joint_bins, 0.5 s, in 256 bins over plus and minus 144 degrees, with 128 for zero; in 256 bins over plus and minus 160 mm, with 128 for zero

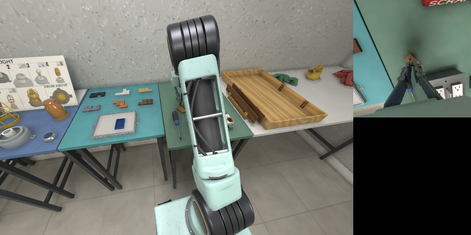R joints -6 34 -18 83 11 65 -9, 582 -66 67, 0 -1 -100, -9 -100 1, 8. Torso joints 261. Base. Camera -1 114 549, 68 -18 -71, -26 -97 0

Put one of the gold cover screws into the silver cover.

130 112 125 146 124 126 123 0 128 128 128 128
